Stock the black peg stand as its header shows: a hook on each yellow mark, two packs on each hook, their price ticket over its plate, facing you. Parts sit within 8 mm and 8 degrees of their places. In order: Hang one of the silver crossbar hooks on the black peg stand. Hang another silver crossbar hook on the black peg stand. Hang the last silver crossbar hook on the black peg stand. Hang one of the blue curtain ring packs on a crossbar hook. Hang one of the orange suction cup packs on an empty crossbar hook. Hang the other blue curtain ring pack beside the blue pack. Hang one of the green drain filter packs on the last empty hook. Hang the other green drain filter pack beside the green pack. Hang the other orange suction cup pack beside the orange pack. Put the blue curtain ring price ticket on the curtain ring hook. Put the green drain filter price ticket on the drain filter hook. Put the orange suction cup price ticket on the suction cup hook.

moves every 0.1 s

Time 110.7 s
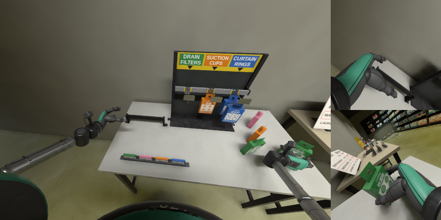C544 R677648319566538565570500429089t515494624i523600626m506595625r490541566l479539559e597593239 L435616364577538552556500417096t515512623i524395625m506393625r490460566l479461559e380569246 E506543

Rm500495500
Rm500495500
Rt500504501i500502499m500499500
Rt500509502i501500500m500498500r500500498l500500499
Rt500512502i500499500m500497500r500500497l500500497
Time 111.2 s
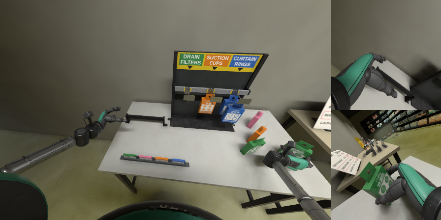C544 R677648319566538565570500429085t515496625i523599626m506593625r490541565l479540559e597593239 L435616364577538552556500417096t515512623i524395625m506393625r490460566l479461559e380569246 E506543

hold
Rt500508501m500495500r500500497
Rr500500497l501501498
Rl501501498
Rr500500497l501501498
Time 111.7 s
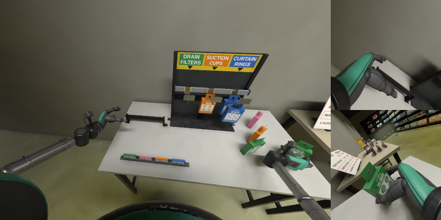C544 R677648319566538565570500429083t515497625i523598627m506592626r491541561l479540555e597593239 L435616364577538552556500417096t515512623i524395625m506393625r490460566l479461559e380569246 E506543

Ri498502499l500500498
hold
hold
Ri500502499
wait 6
R499491501500501500500
R496482500
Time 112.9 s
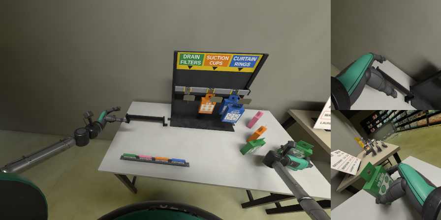C544 R677647319566538565570500428083t515497625i522598627m506592626r491540559l479540553e597593238 L435616364577538552556500417096t515512623i524395625m506393625r490460566l479461559e380569246 E506543

R485472494500499501500e510496471
R473467487500496501500
R463465483500494500500
R459465482500493500500
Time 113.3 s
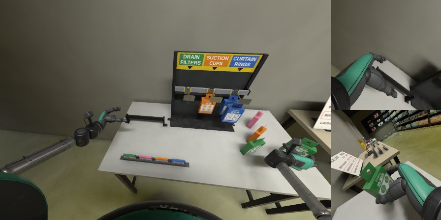C544 R668635315563539567572500431083t515497625i522598627m506592626r491540559l479540553e600592224 L435616364577538552556500417096t515512623i524395625m506393625r490460566l479461559e380569246 E506543

R455466484500493500500
R453467487501492500500e504489464
R451471490501492499500e503490471
R450473492500492499500e501492477
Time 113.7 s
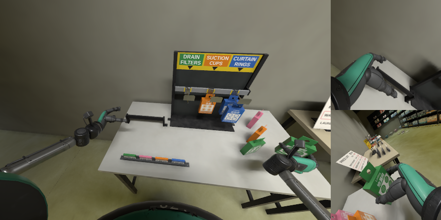C544 R649622310556539573579501439083t515497625i522598627m506592626r491540559l479540553e602588209 L435616364577538552556500417096t515512623i524395625m506393625r490460566l479461559e380569246 E506543

R448475496500492500500e497496484
R447478500501492500500e496499490
R445482504501492500500e494504497
R445486507501492499500e493508503
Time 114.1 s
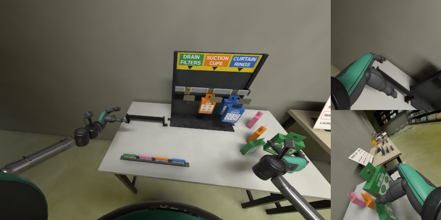C544 R628613310548539579585501448083t515497625i522598627m506592626r491540559l479540553e601587204 L435616364577538552556500417096t515512623i524395625m506393625r490460566l479461559e380569247 E506543

R444489511500492500500e490512509
R445492514500493500500e487515514
R446494517501493500500e484517519
R446497520501492500500e482519522
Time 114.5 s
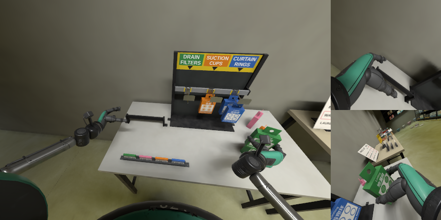C544 R605610315540539583590500457083t515497625i522598627m506592626r491540559l479540553e596593209 L435616364577538552556500417096t515512623i524395625m506393625r490460566l479461559e380569246 E506543

R447500522500492500500e479520524
R448501524500493500500e476519526
R449502526501493500500e474517528
R449503527501493500500e473515529
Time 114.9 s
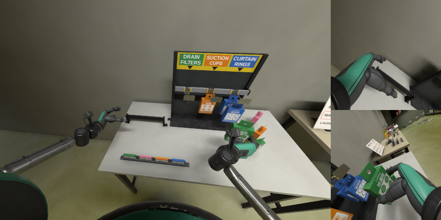C544 R584610325532538587594501465083t515497625i522598627m506592626r491540559l479540553e586601220 L435616364577538552556500417096t515512623i524395625m506393625r490460566l479461559e380569246 E506543

R450504527500493500500e472513529
R451504528500494500500e471510530
R452504530500494500500e470508530
R452504530500494500500e470506530
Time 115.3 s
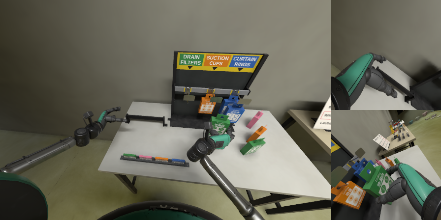C544 R564612337525538589596500473083t515497625i522598627m506592626r491540559l479540553e574605232 L435616364576538552556500417096t515512623i524395625m506393625r490460566l479461559e380569246 E506543

R452503531500493500500e470503530
R452502531500493500500e469500530
R452500531500494501500e469497530
R454499529500494501500
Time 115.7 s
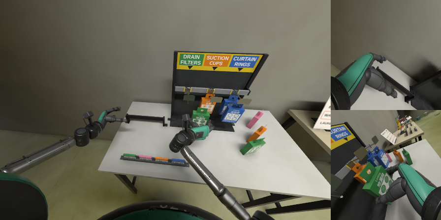C544 R544613349517538591598500481083t515497625i522598627m506592626r491540559l479540553e561605245 L435616364576538552556500417096t515512623i524395625m506393625r490460566l479461559e380569246 E506543

R461497525500495500500
R470497519500496500500
R482497512
R490498506500498501500
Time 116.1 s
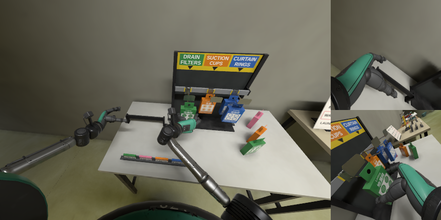C544 R531612358513538592599500486083t515497625i522598627m506592626r491540559l479540553e552603252 L435616364577538552556500417096t515512623i524395625m506393625r490460566l479461559e380569246 E506543

hold
hold
hold
R500500500
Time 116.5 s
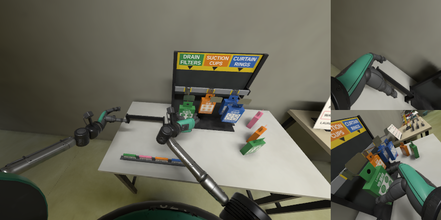C544 R530612358511538592599501487083t515497625i522598627m506592626r491540559l479540553e552603253 L435616364577538552556500417096t515512623i524395625m506393625r490460566l479461559e380569246 E506543

hold
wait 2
R502501505501501498500
R504503510
R504504513501501498500
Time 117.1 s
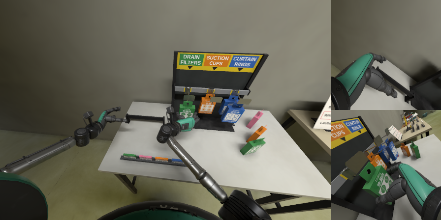C544 R531612361513537592599499487083t515497625i522598627m506592626r491540559l479540553e551603254 L435616364577538552556500417096t515512623i524395625m506393625r490460566l479461559e380569246 E506543

R503504512
R502504512
R502504513e500495511
R502503519e502491519
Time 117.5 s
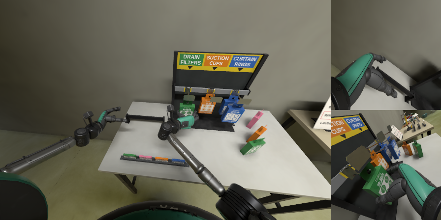C544 R532614366513536592599499486083t515497625i522598627m506592626r491540559l479540553e550601258 L435616364577538552556500417096t515512623i524395625m506393625r490460566l479461559e380569246 E506543

R503502526e503486526
R504501531e503482530
R504501531e503479531
R504501529e501479529
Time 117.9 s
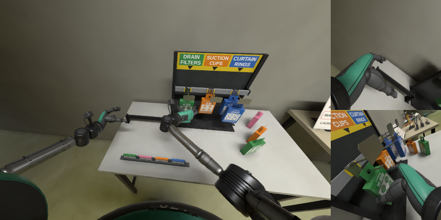C544 R533615378514536592599499486083t515497625i522598627m506592626r491540559l479540553e551594269 L435616364576538552556500417096t515512623i524395625m506393625r490460566l479461559e380569246 E506543

R504501526e498480524
R503503517e497486516
R502503509e499492509
Re501497504
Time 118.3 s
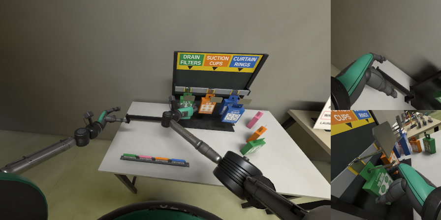C544 R534616385513536592599499486083t516497625i522598626m507592626r491540559l479540553e550588277 L435616364577538552556500417096t515512623i524395625m506393625r490460566l479461559e380569246 E506543

R501502500
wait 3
Rt499504501i500499500m500498500
Rt499500500i500501500m500499500
Rt500499500m500501500
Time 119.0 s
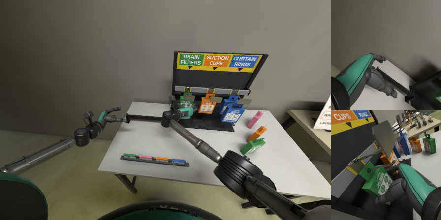C544 R534616385513536592599499486084t517495625i522597627m507592626r491540559l479540553e550588277 L435616364577538552556500417096t515512623i524395625m506393625r490460566l479461559e380569246 E506543

Rt500499500i500503499m500502500
Rt500498500m500503500
Rt500498500m500503500
Rt499494499i501505499m500511500r500500502l500500502
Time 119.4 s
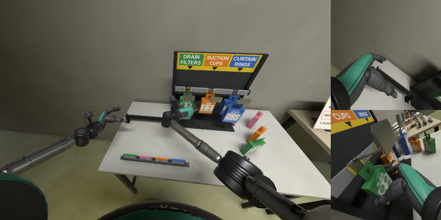C544 R534616385513537592599499486089t517492624i522598627m507595626r491540559l479540553e550588277 L435616364577538552556500417096t515512623i524395625m506393625r490460566l479461559e380569246 E506543

Rt498494498i502508498m500511500r500500504l500500503
Ri502509497
Rt499499499i501505498m499504499r499500504l500500503
hold
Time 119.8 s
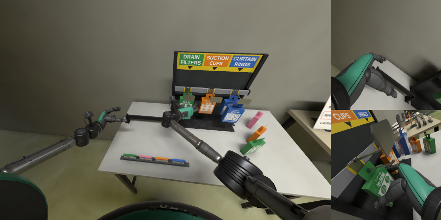C544 R534616385513537592599499486096t515487623i524606624m507606626r490540563l479540556e550588277 L435616364577538552556500417096t515512623i524395625m506393625r490460566l479461559e380569246 E506543

Rt500501500
Rr500500502l500500501
hold
Rl500499501
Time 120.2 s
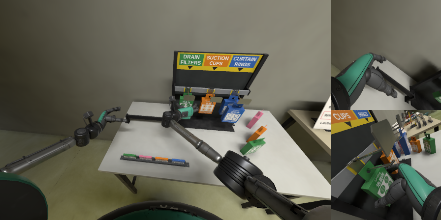C544 R534616385513537592599499486096t515488623i524606624m506607625r490540566l478540558e550588277 L435616364577538552556500417096t515512623i524395625m506393625r490460566l479461559e380569246 E506543

hold
R499499495
R497498487l501500501
R495498474
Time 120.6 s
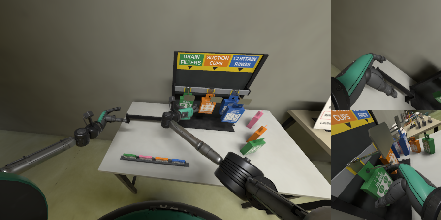C544 R533616383513537592599499486096t515488623i524606624m506607625r490540566l478539559e552589276 L435616364577538552556500417096t515512623i524395625m506393625r490460566l479461559e380569246 E506543

R493498461
R499501452e523520473
R509507449e530519469
R522512450e537517466
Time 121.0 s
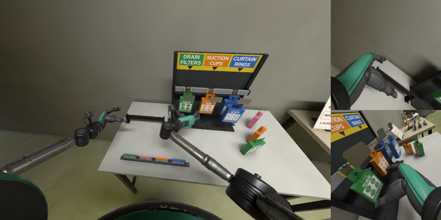C544 R533616365513537592599499486096t515488623i524606624m506607625r490540566l479539560e560597265 L435616364577538552556500417096t515512623i524395625m506393625r490460566l479461559e380569246 E506543

R531515453500500500500e540513463
R538515457500499500500e544508462
R541514458e546502462
R543512459500499500500e547496462
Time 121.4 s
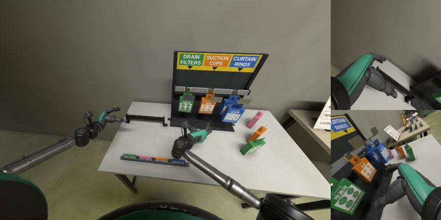C544 R547622347512537592599499488096t515488623i524606624m506607625r490540566l479539560e577600250 L435616364577538552556500417096t515512623i524395625m506393625r490460566l479461559e380569246 E506543

R543509460500498500500e547490462
R545507462500497500500e547484462
R546506463500497500500e547478464
R548505465500497500500e546471467
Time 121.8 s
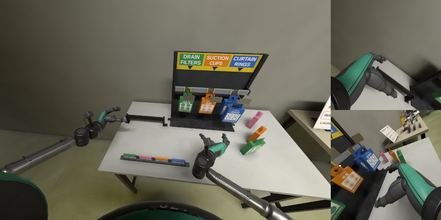C544 R565625332508537593600499492096t515488623i524606624m506607625r490540566l479539560e596594235 L435616364577538552556500417096t515512623i524395625m506393625r490460566l479461559e380569246 E506543

R549505466500497501500e545464469
R551504468499496501500e542457473
R551504470499496500500e540451477
R553504472499495500500
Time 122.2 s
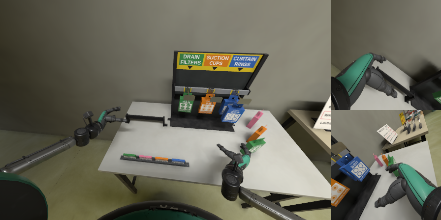C544 R584627318502537593600500498096t515488623i524606624m506607625r490540566l479539560e614577224 L435616364577538552556500417096t515512623i524395625m506393625r490460566l479461559e380569246 E506543

R554505474500494500500
R556506478499494500500
R557509482499493500500
R557513488499492500500
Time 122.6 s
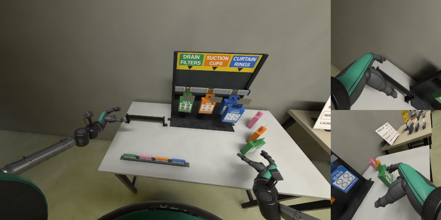C544 R606629310494538592600500507096t515488623i524606624m506607625r490540566l479539560e624556220 L435616364577538552556500417096t515512623i524395625m506393625r490460566l479461559e380569246 E506543

R556518495499491500500
R548521502499492500500
R536522507499493501500
R522518509499495501500
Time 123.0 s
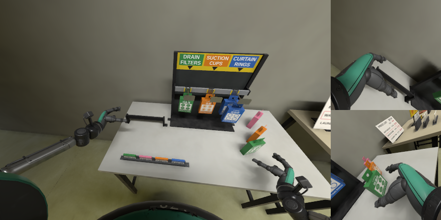C544 R625638309482539591598500519096t515488623i524606624m506607625r490540566l479539560e626551221 L435616364577538552556500417096t515512623i524395625m506393625r490460566l479461559e380569246 E506543

R512511507499497500500
R505506504
hold
R500500501500500500500
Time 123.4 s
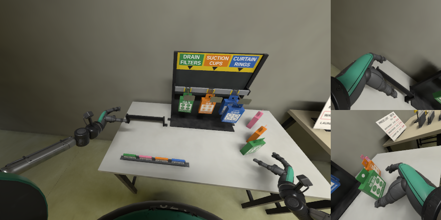C544 R628641311480539590598501522096t515488623i524606624m506607625r490540566l479539560e625554220 L435616364577538552556500417096t515512623i524395625m506393625r490460566l479461559e380569246 E506543

R500499500
hold
hold
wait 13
R501502508501499499500
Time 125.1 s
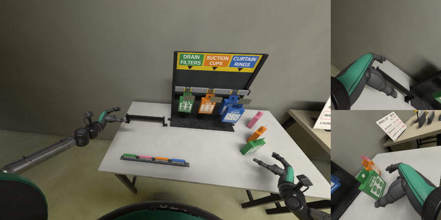C544 R628641311480539590598500522096t515488623i524606624m506607625r490540566l479539560e625554221 L435616364577538552556500417096t515512623i524395625m506393625r490460566l479461559e380569246 E506543

R501504516502499499500
R499507524
R496510526501500500500
R494511527
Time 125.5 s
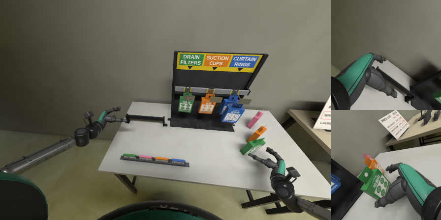C544 R628644321479537590597499523096t515488623i524606624m506607625r490540566l479539560e622561222 L435616364577538552556500417096t515512623i524395625m506393625r490460566l479461559e380569246 E506543

R494510524
R496506517
R497504510
hold
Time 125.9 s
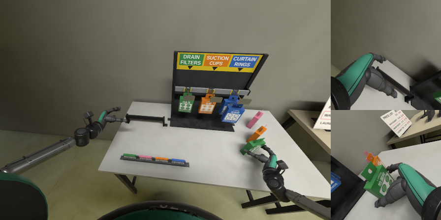C544 R626647327479537590597499523096t515488623i524606624m506607625r490540566l479539560e620568224 L435616364577538552556500417096t515512623i524395625m506393625r490460566l479461559e380569246 E506543

hold
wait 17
Rt500509501i500492501m500496500
Rt500511501i500490501m500494500
Rt500510501m500494500
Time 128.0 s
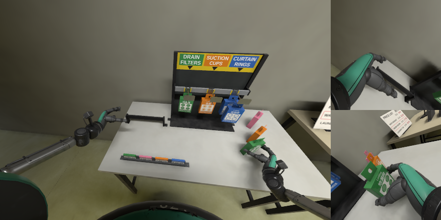C544 R626647327479537590597499523091t515495624i523599625m506603625r490540566l479539560e619569224 L435616364577538552556500417096t515512623i524395625m506393625r490460566l479461559e380569246 E506543

Rt500508500i500493500m500494500
Rt500503500i500497500m500494500
Ri500498501m500494501
Rm500494501
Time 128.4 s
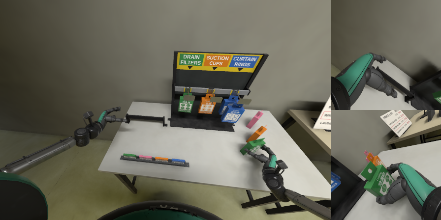C544 R626647327479537590597499523082t515500624i524596625m506597625r490540566l479539560e619569224 L435616364577538552556500417096t515512623i524395625m506393625r490460566l479461559e380569246 E506543

Rt500505501i500496501m500499500
Rt500510501i500494501m500498500r500500498l500500499
Rt500514501i500493500m500497500r500500497l500500497
Rm500496500
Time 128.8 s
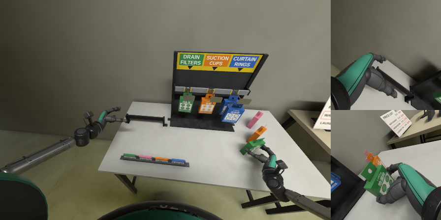C544 R626647327479537590597499523080t515501624i524595625m506596625r490540564l479540558e619569224 L435616364577538552556500417096t515512623i524395625m506393625r490460566l479461559e380569246 E506543

Rr500500497
Rr500500497l501501498
Rm500496500l501501498
Rr500500497l501501498
Rr500500497l500500498
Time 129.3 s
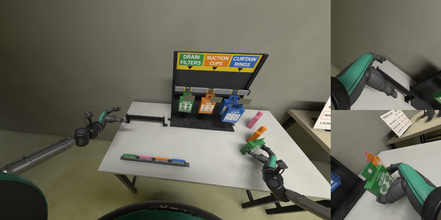C544 R626647327479537590597499523079t515501624i524595625m506596625r490540560l479541555e619569224 L435616364577538552556500417096t515512623i524395625m506393625r490460566l479461559e380569246 E506543

R500495500
R500487500500500499500r500501497l500500498
R492477500500502499500
R480469500500505500500
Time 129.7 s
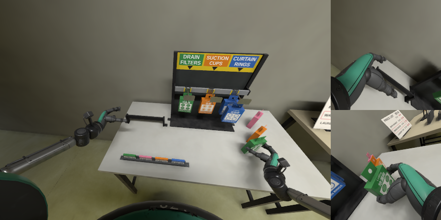C544 R624641327481538591598499521079t515501624i524595625m506596625r490541558l479541553e621565223 L435616364577538552556500417096t515512623i524395625m506393625r490460566l479461559e380569246 E506543

R465467502500508500500t502511501i499493501r500501499l500501498
R455469505500508500500e501499504
R448475507500507500500e495513507
R446480510500506500500r499501499e490523508
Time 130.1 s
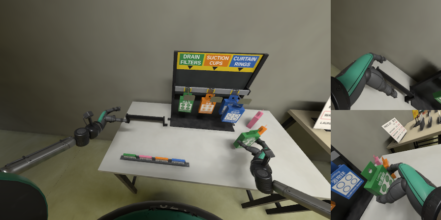C544 R606629329491538592599499510079t516501625i523595625m506596625r490542557l478542551e622564224 L435616364577538552556500417096t515512623i524395625m506393625r490460566l479461559e380569246 E506543

R445483511500506500500
R445485512500505500500
R445487513501505500500
R445487515501504500500
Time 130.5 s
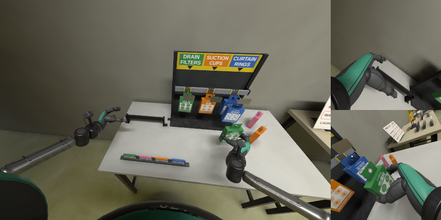C544 R585623334498538592600499502079t516501625i523595625m506596625r490542556l478542551e613578229 L435616364576538552556500417096t515512623i524395625m506393625r490460566l479461559e380569247 E506543

R446488516501504500500e466537523
R446488517500504500500e463533526
R446490518500504501500e459530528
R447489519500503501500e455526529
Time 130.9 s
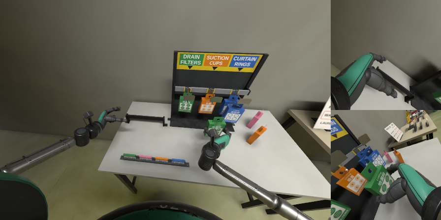C544 R563619341504539592600500496079t516501625i523595625m506596625r490542556l478542551e598592239 L435616364576538552556500417096t515512623i524395625m506393625r490460566l479461559e380569246 E506543

R448490520501503500500t500511500i500493501r500501500e453521531
R448490521501503500500e451516532
R449490523500503500500e448512531
R450490524500503500500e443510524
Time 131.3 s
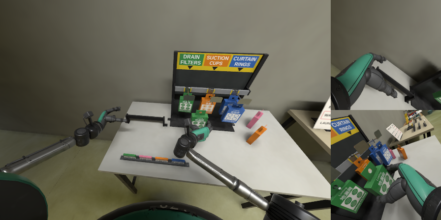C544 R542615350508539592600500492079t515501624i524595625m506596625r490543556l478542551e579599251 L435616364576538552556500417096t515512623i524395625m506393625r490460566l479461559e380569246 E506543

R456490522500503500500
R465492517
R477494512500501500500
R487497507
